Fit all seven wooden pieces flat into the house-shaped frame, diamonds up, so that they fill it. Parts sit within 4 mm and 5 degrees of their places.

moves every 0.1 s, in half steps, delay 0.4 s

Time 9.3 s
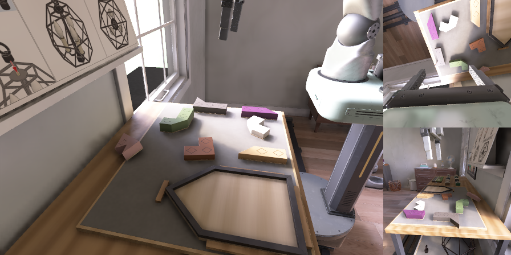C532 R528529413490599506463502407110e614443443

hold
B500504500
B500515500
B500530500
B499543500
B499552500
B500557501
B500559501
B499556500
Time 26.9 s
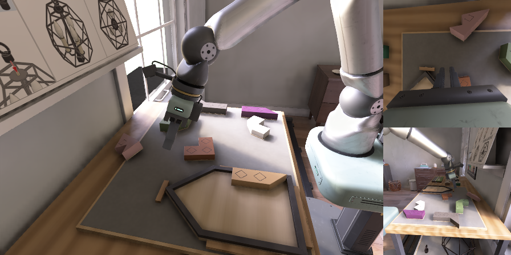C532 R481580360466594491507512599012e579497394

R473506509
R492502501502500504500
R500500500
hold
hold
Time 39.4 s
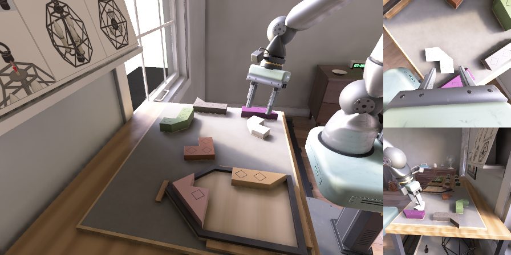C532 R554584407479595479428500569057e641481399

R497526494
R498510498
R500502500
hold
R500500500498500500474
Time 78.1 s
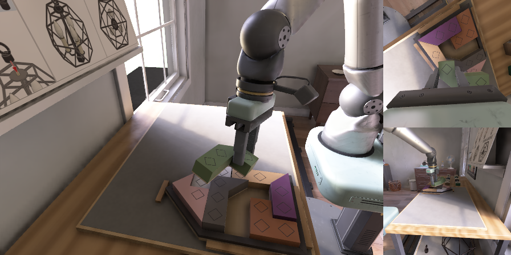C532 R531577338500599489449490415038e591489402

R507508493499490490500
hold
hold
hold
R500502500
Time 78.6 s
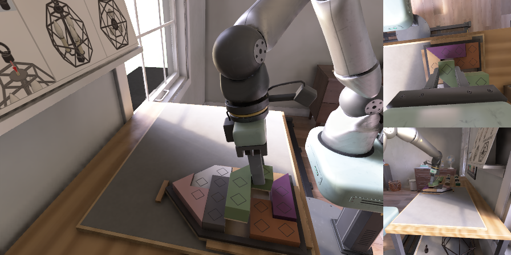C532 R535579331526596493477499403038e578497400

R498506500500500502500
R498510500
R500512500
R500510500
R500510500
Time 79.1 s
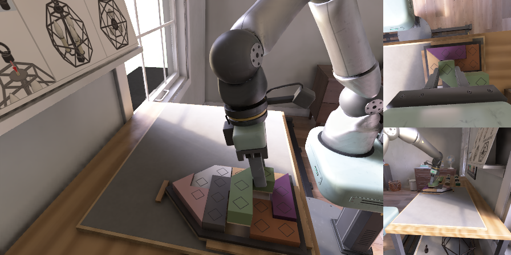C532 R536580331527596493477500403038e577497400

R500512500
R500512500
R500510500
R500510500
R500510500
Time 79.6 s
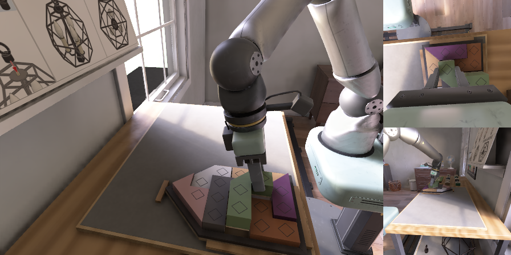C532 R535583331526596493478500403038e576498399

R500510500
R500508500
R500510500
R500510500
R500508500
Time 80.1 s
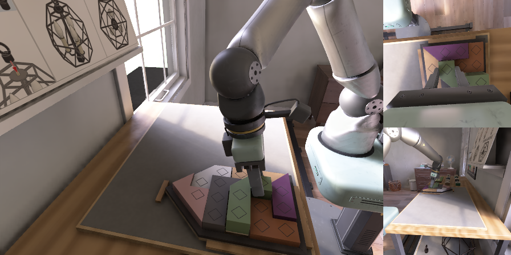C532 R535586331526596493478499403038e575499399

R500504500
hold
hold
R500502498500500500510
R500502498500500500508
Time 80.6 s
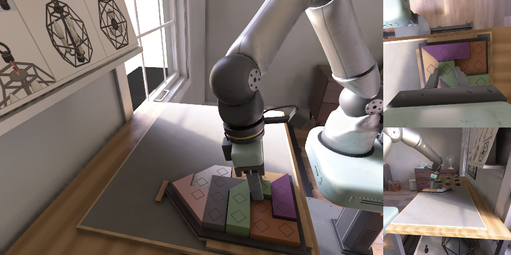C532 R536589331526596494478500403038e574499399

R500502500
hold
R498492500
R496470502498500504500
R498446504496500514540
R505426509490502537540
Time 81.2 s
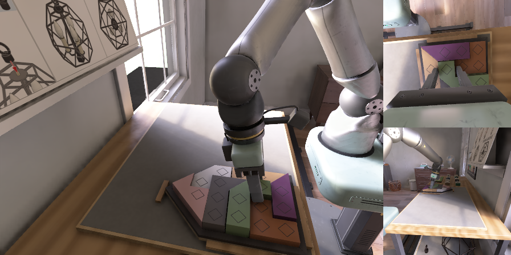C532 R536589330527596494478500403046e574499399

R514416514486504553540e644422529
R524418519486504553524e663432519
R524428519486504547500
R526438517492502535500
R526450517496502520500
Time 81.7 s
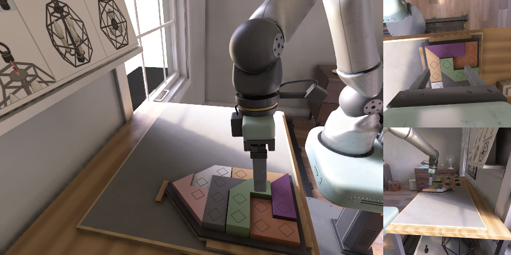C532 R537573332502599486478487403104e594488403

R515470510497500508500
R508486503
R500498502500500500500
hold
hold
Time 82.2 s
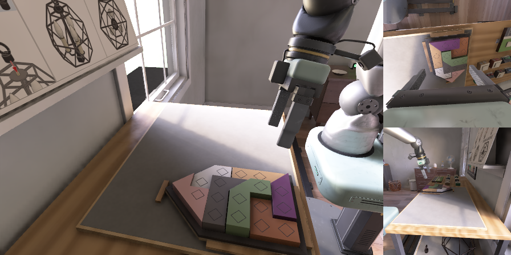C532 R542558337475595480481474405110e627480400

hold
hold
hold
hold
hold
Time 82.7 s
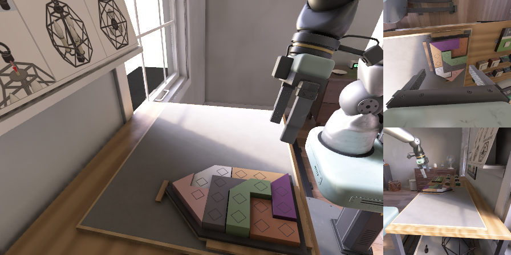C532 R543558337474594479481474405110e630480399

hold
hold
hold
hold
hold
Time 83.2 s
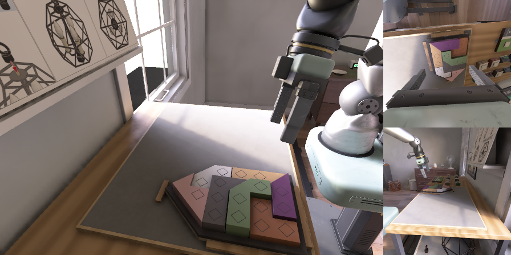C532 R543558337474594479481474405110e630480399

hold
hold
hold
hold
hold
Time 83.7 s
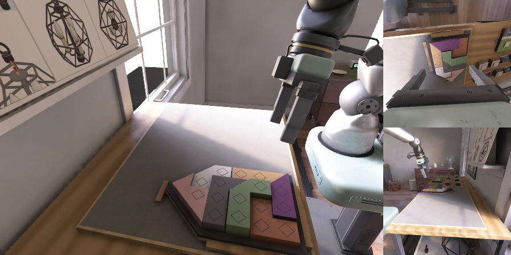C532 R543558337474594479481474405110e630480399

done
